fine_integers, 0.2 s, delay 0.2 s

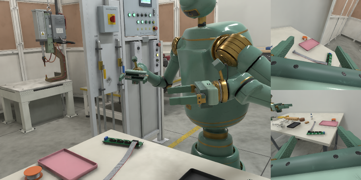R 417 -91 193, 42 91 -7, 91 -41 11, 110. L 399 405 232, 95 -31 -8, -31 -95 1, 110. Camera 655 1051 415, -21 -95 -23, -97 23 -4
41658,-9075,19334,-15498,-11188,-15436,11000,39934,40509,23208,21316,-3347,19704,11000

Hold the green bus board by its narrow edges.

41501,-9056,18367,-15480,-11192,-15439,11000,39837,40441,22271,21272,-3404,19799,11000
